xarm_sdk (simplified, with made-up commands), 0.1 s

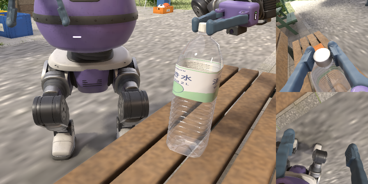R 528 -91 306, 0 0 -100, 0 -100 0, 100. L 621 258 305, 41 -90 -17, -91 -42 0, 25. Camera 1141 32 391, -91 15 -40, 16 99 1
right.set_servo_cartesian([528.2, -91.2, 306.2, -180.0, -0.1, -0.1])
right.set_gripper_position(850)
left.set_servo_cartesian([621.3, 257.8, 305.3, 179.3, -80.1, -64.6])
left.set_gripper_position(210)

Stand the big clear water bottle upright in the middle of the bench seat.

right.set_servo_cartesian([528.7, -90.9, 305.9, -180.0, 0.0, -0.1])
left.set_servo_cartesian([623.7, 247.2, 296.8, 182.0, -77.5, -67.3])
left.set_gripper_position(137)
